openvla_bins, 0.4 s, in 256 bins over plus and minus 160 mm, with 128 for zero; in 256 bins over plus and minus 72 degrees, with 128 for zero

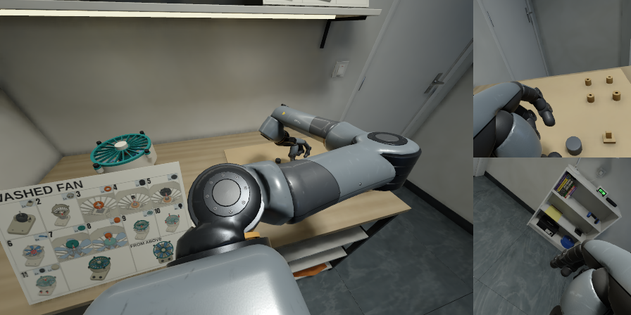R 438 376 -16, 0 77 63, 97 -15 19, 96, tips 17 -13 122, 29 106 123, 6 107 125, -18 107 121. L 282 12 696, 34 86 39, -77 49 -41, 19, tips 17 -22 107, 26 -70 109, 6 -44 75, -13 -40 67. Base. Head 76 40. Camera 547, 0 -77 -64

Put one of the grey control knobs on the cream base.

128 128 128 128 128 128 255 128 128 128 128 128 128 128 128 128 128 128 128 161 153 148 128 131 130 51 128 128 128 128 128 128 128 128 128 128 128 128 128 128 128 128 128
